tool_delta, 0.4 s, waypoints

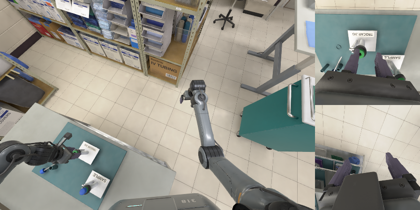R 224 768 330, 0 100 0, 100 0 7, 94. L -471 704 -18, -1 100 0, 83 0 -56, 42. Base. Camera 910, 0 93 36, 100 0 0

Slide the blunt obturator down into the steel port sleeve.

R500500500 L519525484500500500500 B500500500
